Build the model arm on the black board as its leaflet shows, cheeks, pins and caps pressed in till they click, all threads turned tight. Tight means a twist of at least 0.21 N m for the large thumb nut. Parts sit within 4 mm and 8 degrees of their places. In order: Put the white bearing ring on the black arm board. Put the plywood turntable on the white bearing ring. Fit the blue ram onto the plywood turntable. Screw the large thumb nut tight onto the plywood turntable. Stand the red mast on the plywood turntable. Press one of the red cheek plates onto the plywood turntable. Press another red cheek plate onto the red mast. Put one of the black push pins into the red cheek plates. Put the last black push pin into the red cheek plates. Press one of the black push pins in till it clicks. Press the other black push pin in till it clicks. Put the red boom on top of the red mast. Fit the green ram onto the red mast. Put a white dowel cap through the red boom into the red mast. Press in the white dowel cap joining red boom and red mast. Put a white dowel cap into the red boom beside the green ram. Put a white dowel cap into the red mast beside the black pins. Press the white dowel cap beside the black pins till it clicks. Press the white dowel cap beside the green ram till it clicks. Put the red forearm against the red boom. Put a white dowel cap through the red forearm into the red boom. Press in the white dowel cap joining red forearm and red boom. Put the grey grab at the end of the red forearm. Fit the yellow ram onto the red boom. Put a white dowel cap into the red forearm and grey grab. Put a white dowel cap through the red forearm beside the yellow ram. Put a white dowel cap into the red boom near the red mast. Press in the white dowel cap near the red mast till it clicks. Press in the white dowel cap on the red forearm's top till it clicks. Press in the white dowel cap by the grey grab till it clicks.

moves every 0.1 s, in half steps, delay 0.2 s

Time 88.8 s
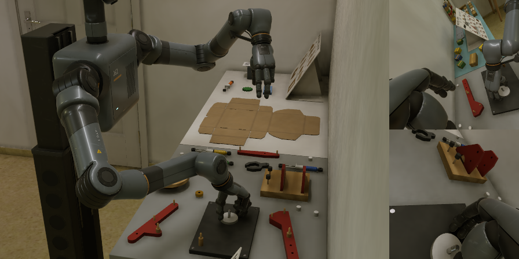C523 R525714580489599497585511551053t517512624i527581625m506580625r487542561e440649514 L550627627499600500489500599096t517513622i529394623m506393625r487460567e507625713

Rt500501500r500499504
hold
Rr500499501
R500498500t500502500i500499500m500499500
R500482500t500505500i500495500m500495500 L484500504
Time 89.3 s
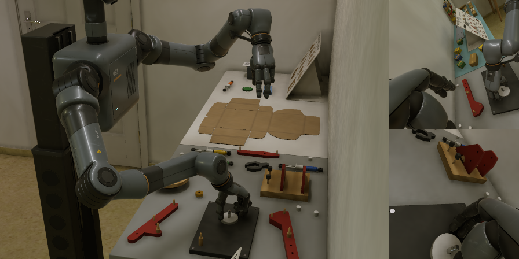C523 R525714580489599497585511551053t517512624i527581625m506582625r487541566e440649514 L550627627499600500489500599096t517513622i529394623m506393625r487460567e507625713

R499460502 L462500509
R493436510498494501500t500504500i500495500m500495500e513472485 L441500515
R486420525494488500500t500504500i499494500m500495500e523466486 L427500519
R468438557491482501500t500504500m500495500 L432500517
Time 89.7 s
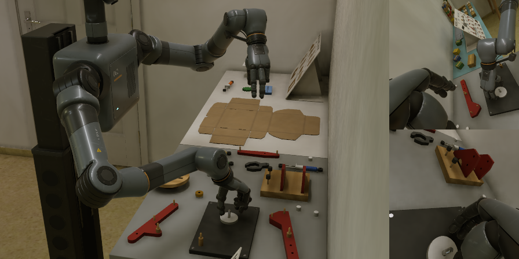C523 R524706581488599496584512552044t517517624i526576625m506577625r487540567e441645512 L543627629500600500489500599096t517513622i529394623m506393625r487460567e503626717

R449472591488476505500t500504500i500497500 L448502513
R440496605488474507500t500504499i500498499 L470502510
R440504607491474510500t500501500i500500499 L488500505e496506501
R438504606493474510500i500501500
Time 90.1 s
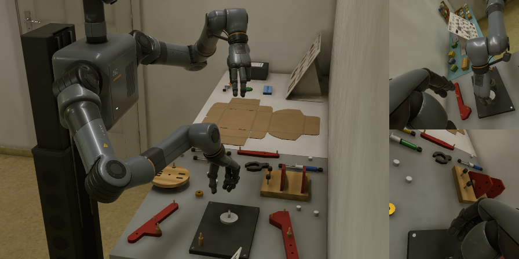C523 R514697598488598486574518564034t517521624i526571625m506572625r487540567e449646516 L531627632500600500489500599096t517513622i529394623m506393625r487460567e498628723

R437502608495472509500
R436498606497472510500
R436494606497474510500
R436492606498474508500
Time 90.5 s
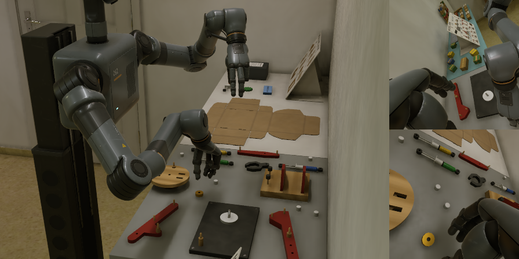C523 R500698621484596479558526577035t517521624i526573625m506572625r487540567e460651530 L531627632499600500489500599096t517513622i529394623m506393625r487460567e498629722

R436492606498472506500
R437500604495470503500
R437510602493468502500
R450524581491472501500
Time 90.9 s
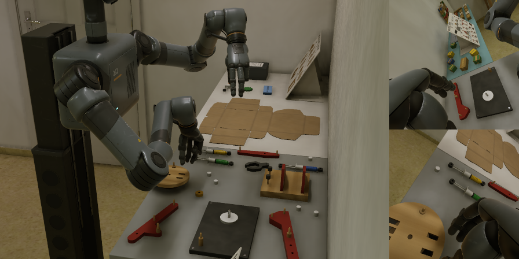C523 R488696641485595474541530586035t517521624i526572625m506572625r487540567e467654543 L531627632499600500489500599096t517513622i529394623m506393625r487460567e498629722

R466538555494480500500
R481532528496488499500
R493514510500494500500
hold
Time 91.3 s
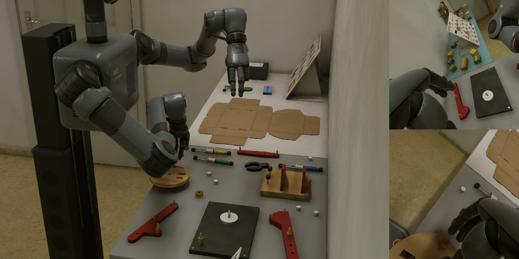C523 R478702657490593465524537590035t517521624i526573625m506572625r487540567e473655561 L531627632499600500489500599096t517513622i529394623m506393625r487460567e498629722

R500502500
R500500500500500500500
hold
R500500500t500502500i500498500m500498500
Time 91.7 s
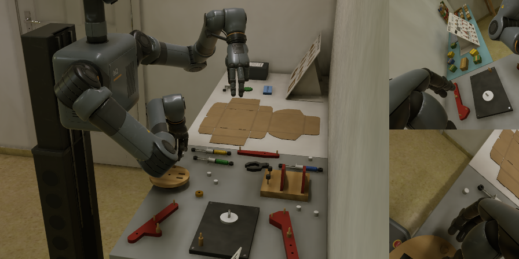C523 R478703658490593465523536590035t517521624i526573625m506572625r487540567e473655563 L531627632499600500489500599096t517513622i529394623m506393625r487460567e498629722

R501514498t500503500i500499500m500499500
R501530498t500507499i500497499m500497499r500500499
R500532500t500501500i500499500m500499500r500500501
R500528500t500504499i500497499m500497499r500500499
